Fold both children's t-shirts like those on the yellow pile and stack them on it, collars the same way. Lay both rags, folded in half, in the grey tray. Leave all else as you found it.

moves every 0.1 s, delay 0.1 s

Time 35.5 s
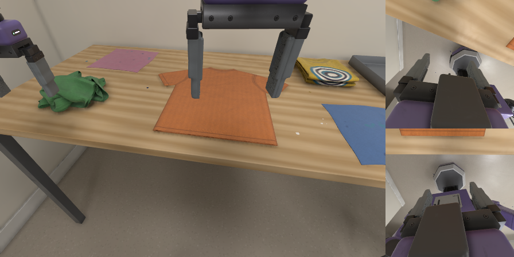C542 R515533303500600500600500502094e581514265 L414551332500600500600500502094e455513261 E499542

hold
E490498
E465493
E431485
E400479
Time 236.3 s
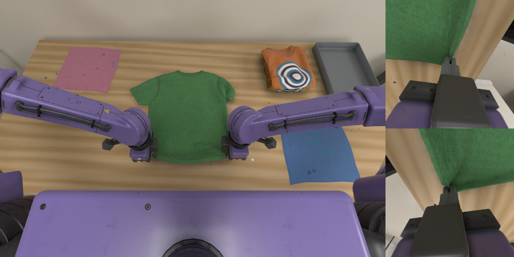C566 R535654293500600490501510599004e613569291 L464654291500599490499490401003e393553292 E500566

R503471505495500500500 L499470508494500500500e494485490
R503469508496500500500 L498469510496500500500e494485489
R503467510496500500500 L498468512496500500500e494486489
R503466513 L497466514e495485488
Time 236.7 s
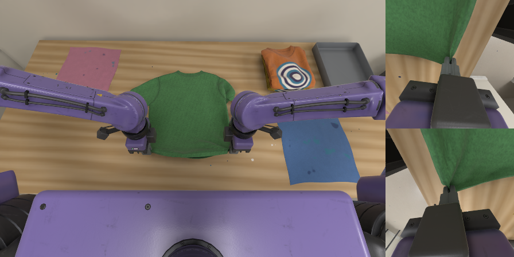C566 R535646294500599485501515599004e614566290 L463646293500599484499484401003e391550289 E500566

R504465515497500500500 L497465516496500500500e495486489
R505464517497500500500 L496463519e498487490
R505464518496500500500 L496464519496500501500e498487492
R503474513 L497474514
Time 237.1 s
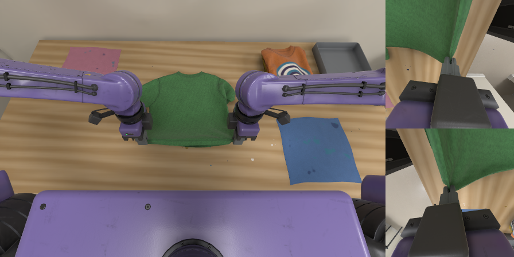C566 R537635299500598481501519598004e616560288 L462635298501598481499481402003e390545285 E500566

R501485508
L500495503
L500499501500500500500
hold
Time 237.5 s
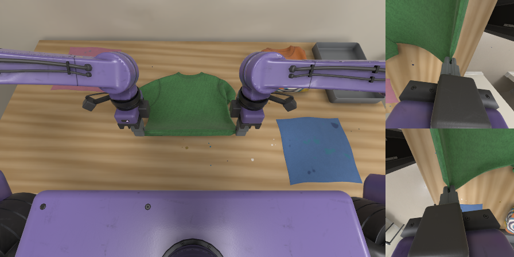C566 R537628302500598479500521598004e615557288 L462628302500598479499479402003e390543284 E500566

hold
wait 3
R501508492 L500508492
R501516486501500500500 L500516486501500500500
R500524480502500500500e505514498 L500524480502500500500
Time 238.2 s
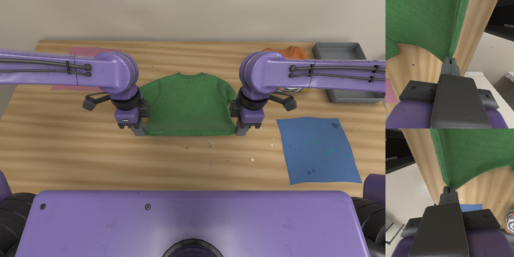C566 R537629301500598479500521598004e616558287 L462629301500598479499479402003e389543284 E500566

R500526479 L500526479
R500528479502500500500 L500528479502500500500
R500530480502500500500 L499530479502500500500
R500533480504500500500 L499532480504500500500e499515506
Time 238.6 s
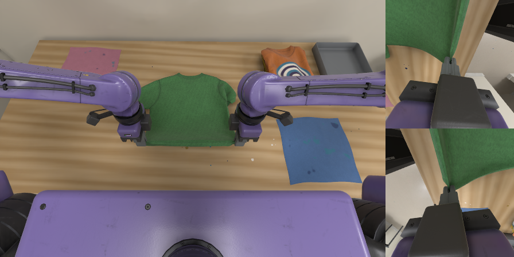C566 R537638295500598481500519598004e617563287 L462638294500598481500481402003e389546286 E500566

R500535480506500500500 L499534480506500500500
R500534482507500500500 L500534482507500500500
R500532485508500500500 L500533485507500500500
R500528490507500500500 L501529490507500500500
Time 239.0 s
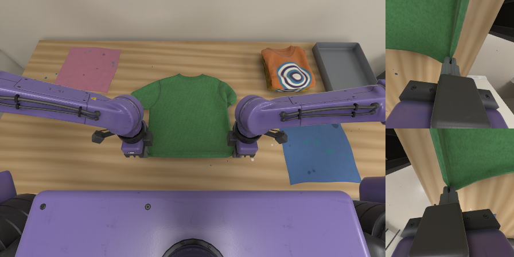C566 R537649289500599487500513599004e616568288 L462648288500599487500487401003e390551289 E500566

R500524494506500500500e499516501 L500524494506500500500
R500520498506500500500e500515500 L500520498506500500500
R500517499506500500500 L500516499505500500500e501513505
R500513500506500500500 L500513500505500500500e501511504
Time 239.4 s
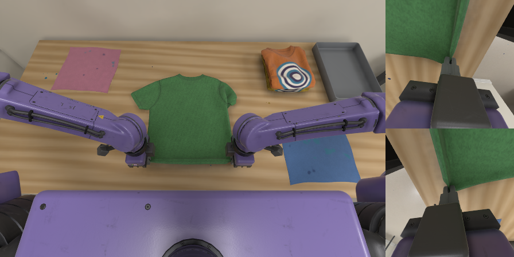C566 R537657287500600494500506600004e616573288 L462657286500600494500494400003e392555292 E500566

R500510500505500500500 L500509500505500499500
L500505500
hold
hold
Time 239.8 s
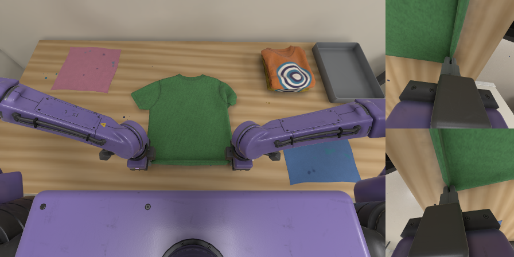C566 R537660287500600499500501600004e616574289 L462659286501600499500499400003e392557292 E500566

hold
hold
R500500500500500500520 L500500500501500500520
hold
hold
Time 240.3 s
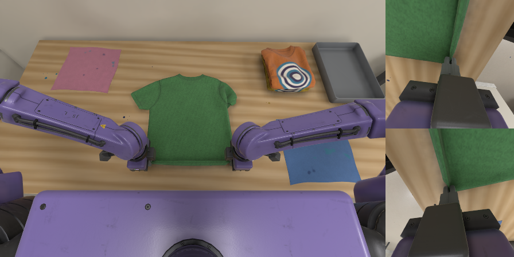C566 R537660287500600499500501600024e616574289 L462660286501600499500499400023e392558292 E500566

hold
R500501497498500500500 L500501498497500501500
R500502493494500500500 L499502493493500501500
R500503488490500500500 L500503488489500500500
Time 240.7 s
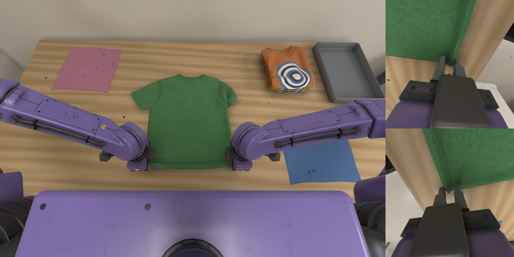C566 R537660286500600498500502600024e616575289 L462660286500600498500498400023e393557293 E500566

R500503485487500500500 L500503485487500500500
R500501483487500500500 L500502482487500500500
R500500480487500500500 L499500480487500500500
R501499479487500500500 L499499479487500500500
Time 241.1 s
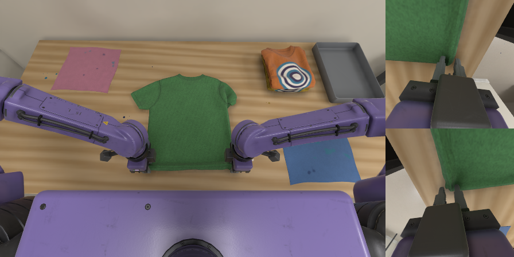C566 R537661281500599485500515599024e615575289 L462661281500599485500485401023e393558293 E500566

R501498480487500500500 L498498480487500500500
R503492487489503499500 L496492487489498501500e494500495
R504482497494507498500 L493482497494493502500
R506472506498511497500e511485490 L488472507498489503500
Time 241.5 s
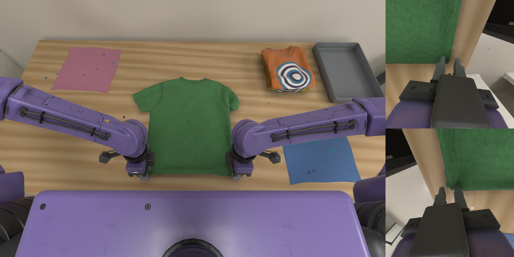C566 R538659276500596472502528596024e615573289 L461659276500596472501472404023e392558292 E500566

R508465513500514496500e513481488 L484465515501486504500
R509466516502516496500 L482466520502484504500
R510473517503518496500 L481473524503482504500
R509481517504519496500 L480481528504479505500
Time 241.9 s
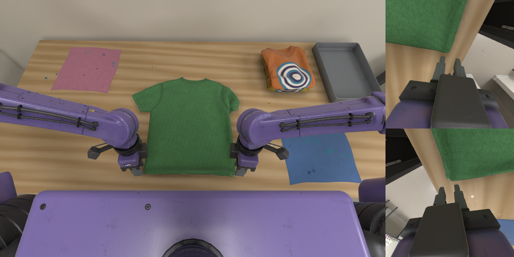C566 R540649280500596473518527595024e620568284 L456649280501596473517473405023e384551282 E500566

R510486517505520496500 L478486532504478505500
R510488517505520496500 L477488537505477505500e487497478
R510489517506520496500 L477490540505477505500e488499481
R510491517505520496500 L477491542506477505500
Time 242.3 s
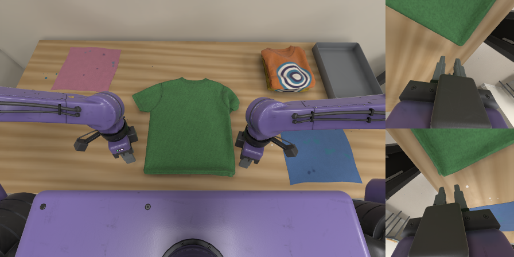C566 R543645285498597477537522590024e622565281 L450645289502597477538478410023e381549276 E500566

R509492517505520496500 L477492545506477505500
R509493517505520496500 L480493547506477505500
R508494516506521496500 L482494548505477504500
R507496514506521496500 L486496547505477504500e507494509
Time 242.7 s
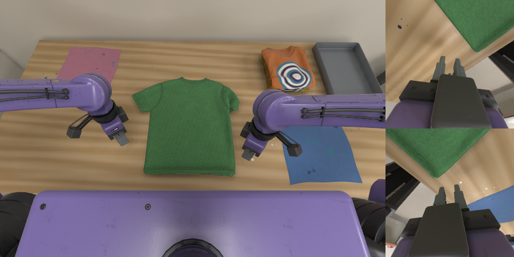C566 R546642290498599483557515581024e624563277 L443642303502599483561486422023e379548272 E500566

R505497513506521496500e501498498 L489497546506477504500e511494513
R503498511505520496500e500499500 L493499545506478504500e514492517
R501499510504521497500 L497500544505478503500e517492520
R501500509504521498500 L500501544504478502500e517495521
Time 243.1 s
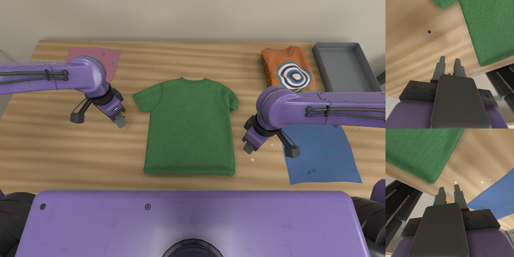C566 R548640295500600491576506564024e625562276 L438641320501600490581494442023e384545278 E500566

R500500509503522499500 L501502543503478502500e518497522
R500500508503522499500 L503503543503478501500e519499522
R500500507503522499500 L504504543504478501500e521500523
R500500506503521499500 L506506544504478501500e523501524
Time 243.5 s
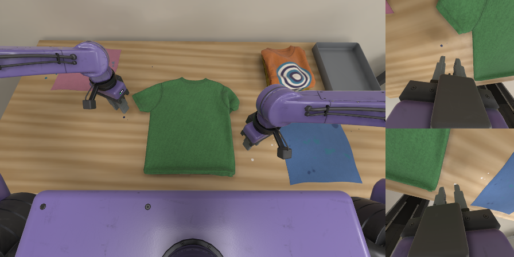C566 R548641298500600494590503544024e625561276 L439641334501600493593497463023e390545285 E500566

R500500506503521499500 L507507544504479501500e525503525
R500500505503521499500 L509509544504479501500e527505526
R500500504503522499500 L511510544504479501500e529507526
R500500503503518499500 L511509536503482501500
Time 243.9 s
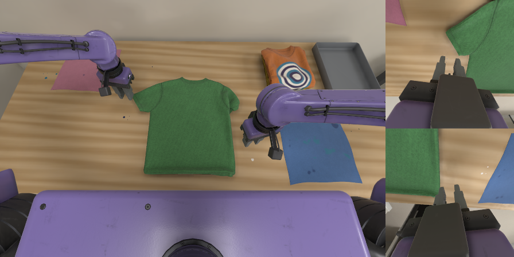C566 R548641299500600498598501521024e624560277 L441644348500600497599499486023e398546293 E500566

R500500502502512500500 L508505523502488500500
hold
L501500503501498500500
hold
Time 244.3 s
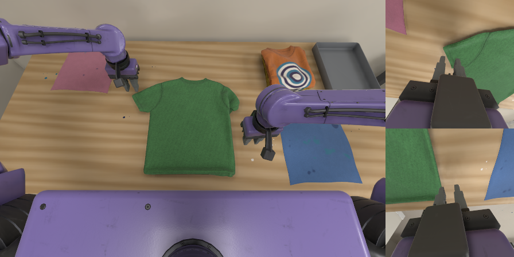C566 R548641300500600500600500508024e624560276 L443646355500600499600500500023e402547297 E500566

hold
R483500498500501500518 L502500500500500500518
R466500496 L504501499
R452500494500502500500e459488548 L505501498
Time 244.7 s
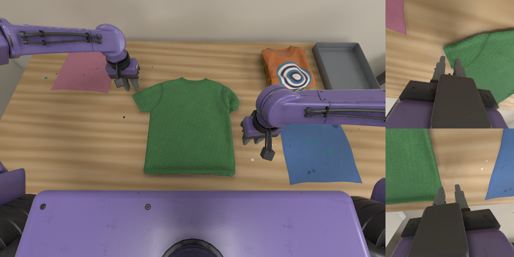C566 R546641300500600500600500507042e621559281 L444646356500600500600500500040e403547297 E500566

R447500494500502500500e454490548 L504502498
R446501493500503500500e450493545 L504502498
R447501492e447494541 L505502498
R448501491500502501500e446495535 L505503498
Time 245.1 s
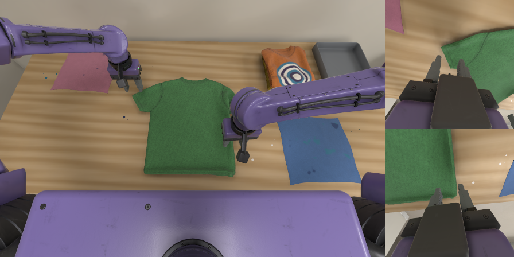C566 R532641298501600500600499505042e610556293 L445646355500600499600500500041e404547297 E500566

R448501491500502501500e446496531 L505504499
R448501491500503501500e446499526 L504505499
R448501491e445500522 L504505499
R449502491500503500500e445501518 L503505499501500500500
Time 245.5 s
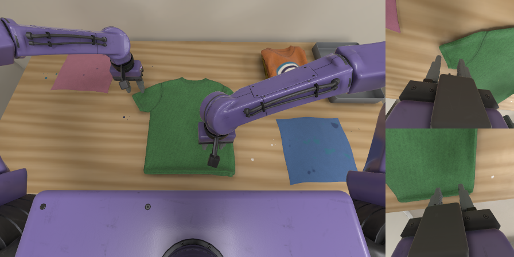C566 R513641295501600500600499502042e588555305 L447648355500600499600500500041e405548298 E500566

R450502490e447503515 L503505499
R449504489e447505512 L503505499
R447505489500501501500e445507508 L503506499
R444509488e443509505 L503507499
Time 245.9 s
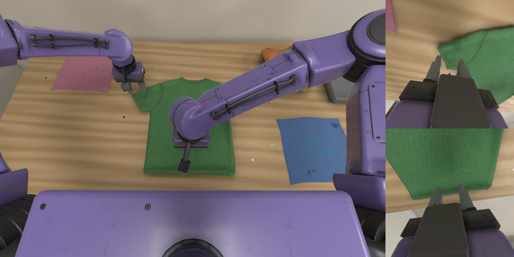C566 R497642292501600500600499500042e570556310 L448649354500600500600500500041e405548299 E500566

R443512487e440513501 L502508499
R445515486e443515498 L502508499
R449517486e447517495 L501508499
R457519489e457517494 L501508500
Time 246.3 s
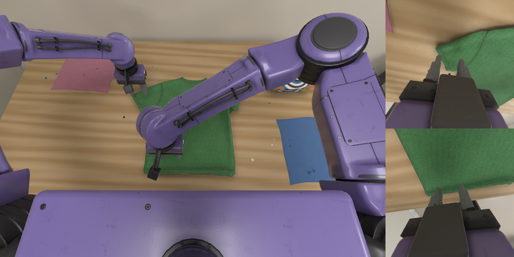C566 R481645289501600500600499499042e555558310 L448651354500600500600500500041e406549299 E500566

R467520491e466519494 L501508500
R478523495e476518495 L501511500
R486525497e483518496 L501514500
R491526498e488517497 L500517500
